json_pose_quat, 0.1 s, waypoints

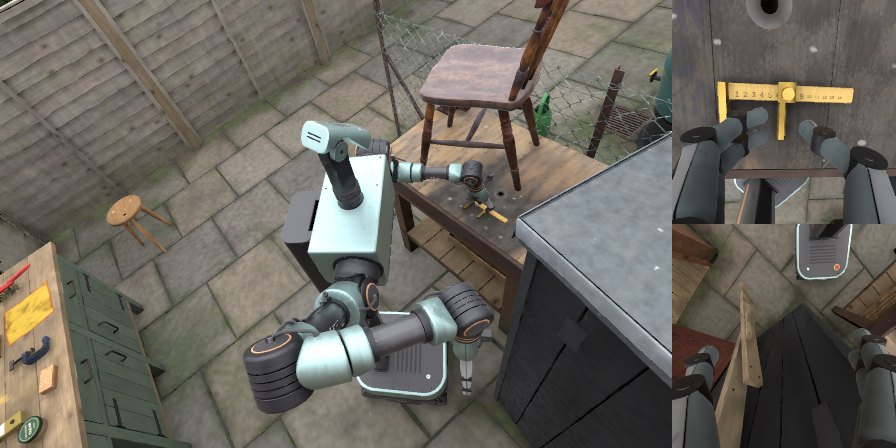R 315 -326 485, 0 0 -100, 0 100 0, 126, tips 0 -75 146, 12 74 147, -12 74 147. L 407 401 55, 18 9 -98, 70 -71 7, 30, tips 0 24 145, 12 -24 146, -12 -24 146. Camera 310 -586 1334, -31 56 -77, 95 15 -28
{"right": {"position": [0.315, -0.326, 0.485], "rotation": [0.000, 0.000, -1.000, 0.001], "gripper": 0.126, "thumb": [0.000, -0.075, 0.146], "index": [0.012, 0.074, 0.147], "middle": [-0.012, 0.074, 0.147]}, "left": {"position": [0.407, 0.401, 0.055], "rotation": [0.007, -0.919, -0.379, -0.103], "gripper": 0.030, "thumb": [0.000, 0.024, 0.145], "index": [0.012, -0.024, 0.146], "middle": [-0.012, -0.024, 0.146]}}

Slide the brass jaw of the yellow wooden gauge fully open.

{"right": {"position": [0.314, -0.326, 0.485]}, "left": {"position": [0.408, 0.401, 0.049], "rotation": [0.003, -0.921, -0.380, -0.085], "gripper": 0.015, "thumb": [0.000, 0.011, 0.142], "index": [0.012, -0.014, 0.144], "middle": [-0.012, -0.014, 0.144]}}
